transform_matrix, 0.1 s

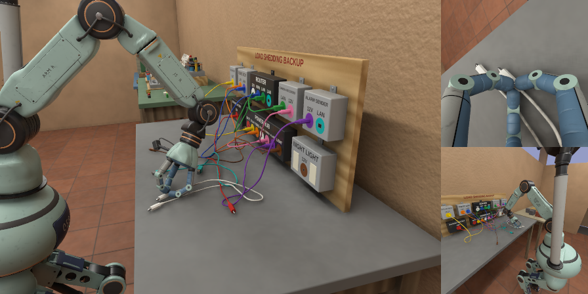R 340 -110 9, -53 -31 -79, 69 39 -61, 6, tips 0 -9 132, 8 5 134, -12 5 134. Base. Camera 319 -869 424, 22 91 -35, 97 -25 -4
matrix: -0.503 0.687 -0.525 0.340 0.864 0.395 -0.312 -0.110 -0.007 -0.611 -0.792 0.009; gripper: 0.006; thumb: 0.000 -0.009 0.132; index: 0.008 0.005 0.134; middle: -0.012 0.005 0.134
base: 0.000 0.000 0.000

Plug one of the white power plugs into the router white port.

matrix: -0.502 0.684 -0.530 0.338 0.865 0.396 -0.309 -0.111 -0.001 -0.613 -0.790 0.006; gripper: 0.000; thumb: 0.000 -0.006 0.131; index: 0.002 0.002 0.129; middle: -0.004 0.002 0.129
